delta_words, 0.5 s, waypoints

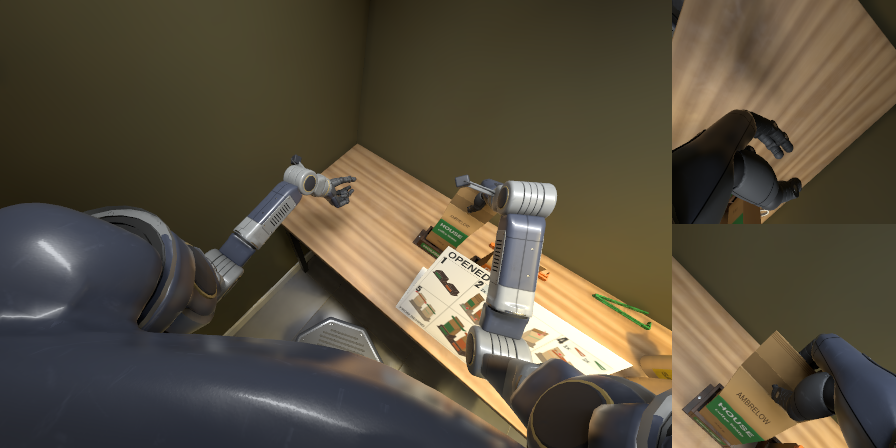R 389 536 354, 2 100 4, 48 -5 88, 0, tips 16 41 123, 20 52 126, 5 49 125, -13 45 121, -27 49 110. L 50 605 493, 83 21 52, 19 -98 9, 31, tips 15 -24 125, 24 -70 126, 6 -70 125, -10 -40 66, -22 -39 59. Base. Head 17 61. Camera 1621, 0 87 49, 100 0 0

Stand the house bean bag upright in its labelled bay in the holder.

R down 5 tipaway 2 ccw 2 tipright 1t502533482i499476488m500491495r501498499 L right 0 open 1t500501500i500500500m500499500r500500500l500500500 B500500500
